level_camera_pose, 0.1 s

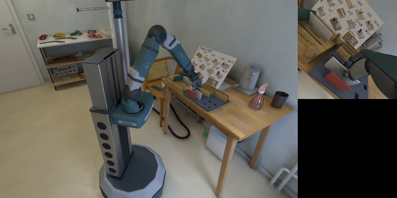R 351 654 1088, 1 100 -1, 86 0 51, 1, tips 15 40 124, 23 56 125, 6 56 125. Base. Camera 1475, -1 56 83, 100 2 0
R588664522501600499586500551001t500500500i500500500m500500500 B500500500

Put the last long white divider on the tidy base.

R588655522501600499586500551000t501510497i499495498m500495498
